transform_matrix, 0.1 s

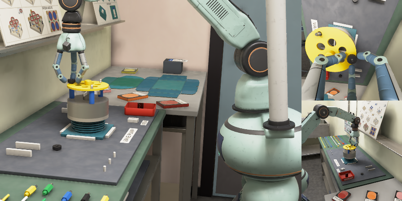R 562 141 190, 1 0 -100, 95 -32 1, 34, tips 0 -25 147, 21 12 146, -21 13 147. Base. Camera 67 1431 465, 17 -95 -24, -98 -18 3
matrix: 0.318 0.948 0.008 0.562 0.948 -0.318 0.001 0.141 0.003 0.008 -1.000 0.190; gripper: 0.034; thumb: 0.000 -0.025 0.147; index: 0.021 0.012 0.146; middle: -0.021 0.013 0.147
base: 0.000 0.000 0.000

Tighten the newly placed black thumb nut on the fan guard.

matrix: -0.158 0.987 0.008 0.562 0.987 0.158 -0.004 0.142 -0.005 0.007 -1.000 0.190; thumb: 0.000 -0.026 0.147; middle: -0.022 0.013 0.147
